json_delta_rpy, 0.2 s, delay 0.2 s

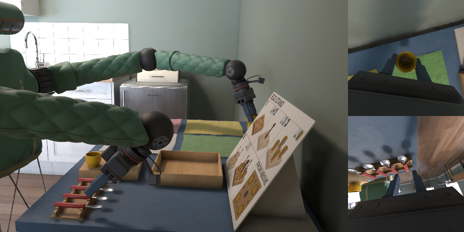R 635 -376 76, -70 -8 -71, 11 -99 0, 34. L 1012 326 117, 39 -15 -91, -35 -94 0, 48. Base. Camera 976 -1058 419, -20 95 -22, 98 21 2

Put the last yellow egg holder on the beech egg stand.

{"left": {"position": {"x": -34.5, "y": -20.6, "z": 1.8}, "rotation": {"roll": 0.1, "pitch": -0.2, "yaw": -1.2}, "grip": 0.38}}
